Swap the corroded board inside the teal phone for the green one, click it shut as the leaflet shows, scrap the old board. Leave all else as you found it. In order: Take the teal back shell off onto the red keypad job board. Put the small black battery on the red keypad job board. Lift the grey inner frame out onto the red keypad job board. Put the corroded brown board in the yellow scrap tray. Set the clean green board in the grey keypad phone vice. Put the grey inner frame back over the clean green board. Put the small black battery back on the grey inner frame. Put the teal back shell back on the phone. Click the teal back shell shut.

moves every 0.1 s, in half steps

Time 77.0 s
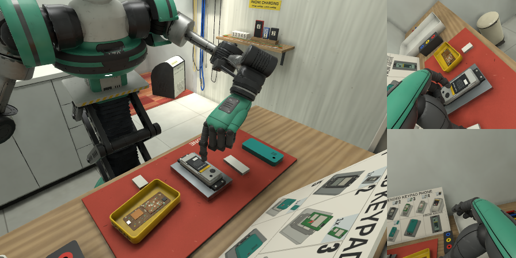C533 R410536328584555500522467408096t515488623i521606624m504606625r487607622l472604602e348590394 L517585363502600498573500569053t516500624i515408625m506457574r490460566l478461560e530558458

L581504546481504484500t500499500i500501500m500499500r500501500
L591514552481504483500t499500500i499500500
L592516553481504483500t500494500i500505500m500500499r500500499
L587514551481504483500t500499500i500501500m500501500r500499500
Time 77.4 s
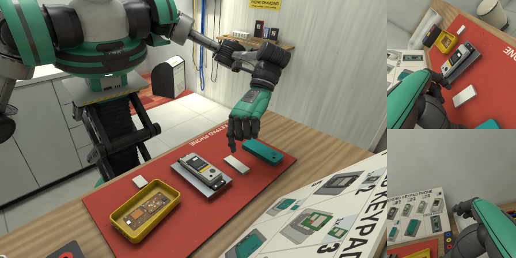C533 R410536328584555500522467408096t515488623i521606624m504606625r487607622l472604602e348590394 L536587372514598484574501567048t515497625i515411626m506456574r490460566l478461560e534559473

L579518545483504484500t500499500i500501500
L556524530489504489500t500495500i500505500m500500499r500500499l501500499
L532528518494502493500t500501500i500501500m500499500r500500501l501500500
L514520506t500496500i500504500m500500499r500500499l500500499
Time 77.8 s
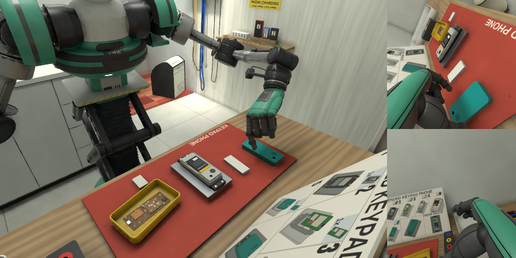C533 R410536328584555500522467408096t515488623i521606624m504606625r487607622l472604602e348590394 L549591379522594474576500565043t515493625i515415626m506456573r490460565l479461559e535560482

Lt500501500i500497500m500500501r500500501l500500501
hold
hold
L496514501500498500500e502498506
